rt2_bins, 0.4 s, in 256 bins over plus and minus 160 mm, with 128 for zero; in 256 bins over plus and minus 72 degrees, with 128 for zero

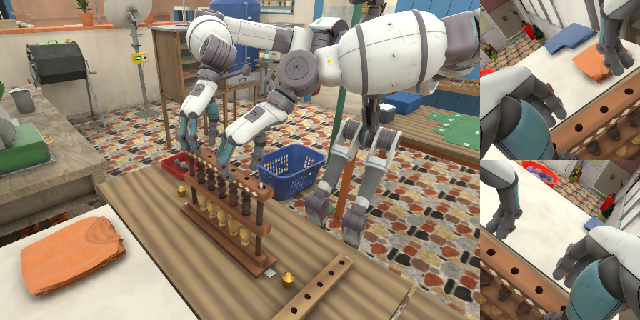R 794 -157 280, 0 8 -100, 100 9 1, 49, tips 22 24 153, 34 94 155, 9 92 154. L 808 2 273, -2 -10 -99, -96 27 -1, 50, tips 21 -24 153, 33 -95 155, 10 -93 154. Base. Camera 1247 396 623, -65 -59 -49, -67 74 0

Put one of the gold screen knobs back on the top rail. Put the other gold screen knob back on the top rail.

0 125 101 165 127 128 146 153 128 128 128 128 128 128 128 128 128 129 151 150 130 128 136 154 128 128 128 128 130 128 127 129 127 128 128 128
